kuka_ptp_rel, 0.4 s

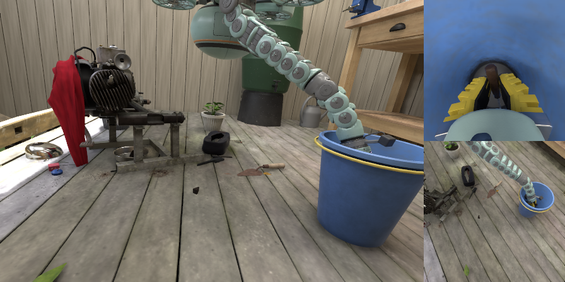R joints -40 20 -1 0 165 10 25, 654 336 158, 44 25 -86, 48 -88 -1, 13. Torso joints 35. Camera 1155 -158 403, -95 12 -29, 9 99 9

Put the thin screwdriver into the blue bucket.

PTP_REL {A1 4.56, A2 0.24, A3 -2.69, A4 -0.09, A5 -4.17, A6 0.46, A7 2.53}
GRIP(7.4)
SET_torso({t1 -12.3})
